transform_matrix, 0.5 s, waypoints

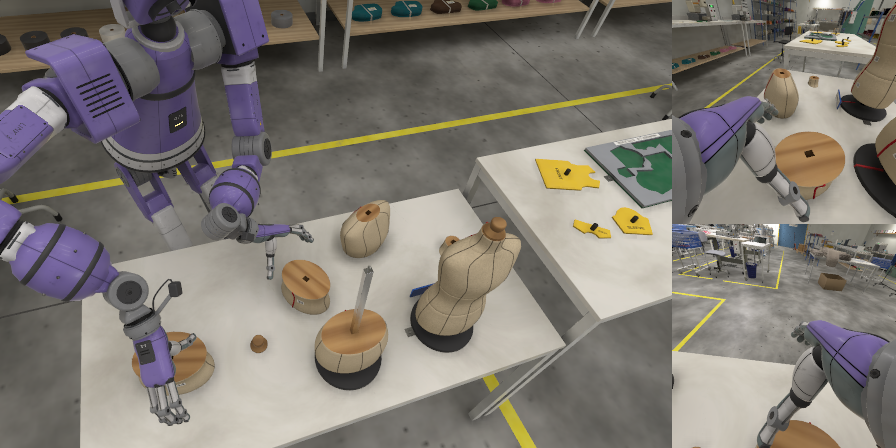R 534 -368 904, 29 30 -91, 73 -68 0, 96, tips 15 -33 110, 21 126 110, 4 127 112, -13 127 108. L 449 1 841, 57 3 -82, 5 -100 0, 96, tips 15 29 113, 21 -123 113, 4 -124 114, -13 -124 110. Base. Camera 904 -449 1788, -37 51 -78, 75 66 7
right matrix: 0.619 0.730 0.291 0.534 0.663 -0.684 0.305 -0.368 0.421 0.004 -0.907 0.904; gripper: 0.096; thumb: 0.015 -0.033 0.110; index: 0.021 0.126 0.110; middle: 0.004 0.127 0.112; ring: -0.013 0.127 0.108
left matrix: 0.818 0.050 0.573 0.449 0.040 -0.999 0.030 0.001 0.574 -0.002 -0.819 0.841; gripper: 0.096; thumb: 0.015 0.029 0.113; index: 0.021 -0.123 0.113; middle: 0.004 -0.124 0.114; ring: -0.013 -0.124 0.110
base: 0.000 0.000 0.000

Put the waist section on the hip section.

right matrix: 0.619 0.730 0.288 0.534 0.663 -0.683 0.306 -0.368 0.420 0.002 -0.907 0.903; thumb: 0.015 -0.034 0.109; index: 0.021 0.127 0.110
left matrix: 0.819 0.049 0.572 0.475 0.040 -0.999 0.029 0.002 0.573 -0.001 -0.820 0.801; thumb: 0.015 0.025 0.115; index: 0.021 -0.117 0.117; middle: 0.004 -0.118 0.118; ring: -0.013 -0.118 0.115
